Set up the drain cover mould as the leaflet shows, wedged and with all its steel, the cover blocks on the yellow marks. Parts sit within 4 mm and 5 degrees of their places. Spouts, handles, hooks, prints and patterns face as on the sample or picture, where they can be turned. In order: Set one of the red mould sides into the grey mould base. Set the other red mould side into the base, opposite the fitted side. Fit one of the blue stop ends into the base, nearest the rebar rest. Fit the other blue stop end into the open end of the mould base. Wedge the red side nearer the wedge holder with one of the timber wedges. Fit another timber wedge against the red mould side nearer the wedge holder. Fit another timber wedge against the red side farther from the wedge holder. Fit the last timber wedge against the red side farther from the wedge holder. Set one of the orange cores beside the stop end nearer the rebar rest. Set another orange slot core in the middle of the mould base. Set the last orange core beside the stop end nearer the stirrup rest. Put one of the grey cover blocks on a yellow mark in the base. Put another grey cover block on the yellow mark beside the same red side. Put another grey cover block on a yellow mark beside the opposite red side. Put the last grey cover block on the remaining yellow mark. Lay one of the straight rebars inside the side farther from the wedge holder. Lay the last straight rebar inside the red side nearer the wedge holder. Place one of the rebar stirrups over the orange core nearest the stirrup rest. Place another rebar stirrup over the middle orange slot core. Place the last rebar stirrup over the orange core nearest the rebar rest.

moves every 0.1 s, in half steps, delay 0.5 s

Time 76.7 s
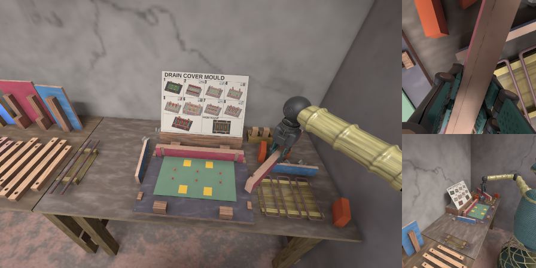C542 R581644379502600501563500422027e630581270

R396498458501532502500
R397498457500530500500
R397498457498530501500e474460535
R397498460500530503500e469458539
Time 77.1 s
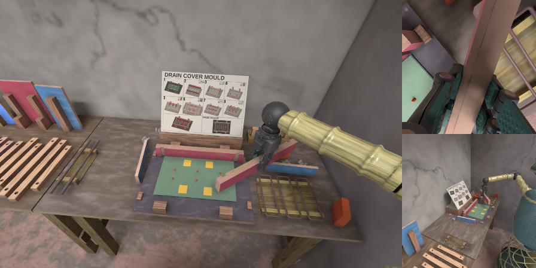C542 R562644372501600500546500411027e628577272

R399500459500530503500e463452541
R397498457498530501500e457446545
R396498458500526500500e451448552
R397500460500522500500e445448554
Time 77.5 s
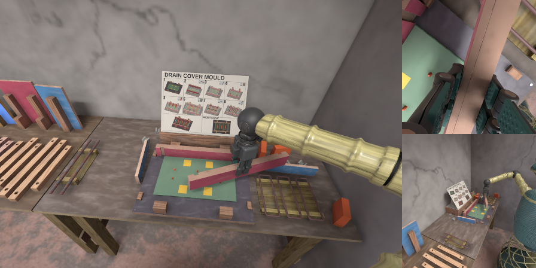C542 R537644362501600500521500402027e623568279

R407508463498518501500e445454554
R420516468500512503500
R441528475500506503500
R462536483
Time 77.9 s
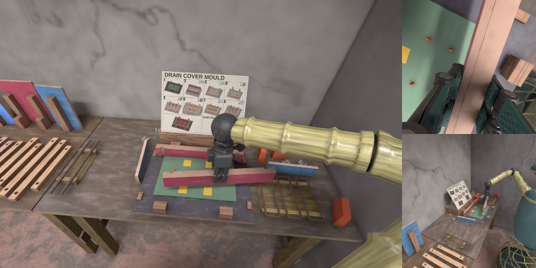C542 R516645354502600501500501400027e614557289

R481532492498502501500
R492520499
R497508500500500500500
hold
